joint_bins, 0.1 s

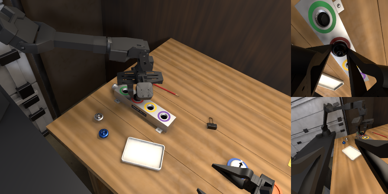R joints 10 6 130 90 81 46, 340 -217 195, -6 99 -11, 100 6 -3, 66. L joints 38 46 53 1 81 -91, 493 125 55, -1 -1 -100, 77 -63 0, 31. Camera 113 -192 610, 53 40 -74, 68 -73 9

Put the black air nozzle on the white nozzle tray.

128 128 128 128 128 128 255 128 128 128 128 127 173 101
